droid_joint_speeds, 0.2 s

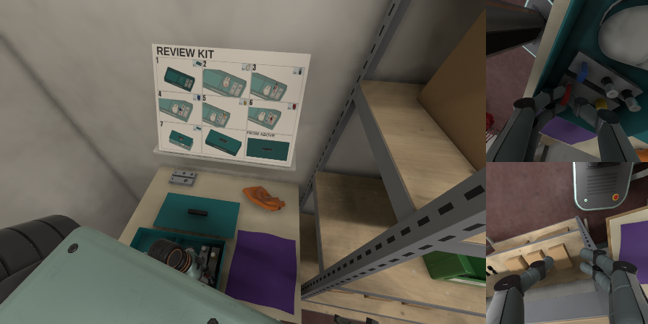R joints -46 5 135 0 -79 -84, 219 -260 920, 18 -5 -98, 4 100 -4, 39, tips 0 -29 146, 12 27 147, -12 27 147. L joints -43 12 121 30 -70 -139, 197 194 860, 10 -35 -93, 77 62 -16, 0, tips 0 7 146, 12 -10 147, -12 -7 147. Torso joints 878. Base. Head 22 50. Camera 121 29 1636, 60 24 -77, 37 -93 0

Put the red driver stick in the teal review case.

[0.00, -0.01, 0.00, -0.01, 0.00, -0.01, 0.69, 0.000, 0.000, 0.000, 0.000, 0.000, 0.000, 0.000, 0.000, 0.000, 0.00, 0.01, 0.00, 0.01, 0.00, 0.00, 0.99, 0.000, 0.025, 0.008, 0.000, -0.029, 0.008, 0.000, -0.014, 0.001, 0.000, 0.000, 0.000, 0.00, 0.00, 0.00]
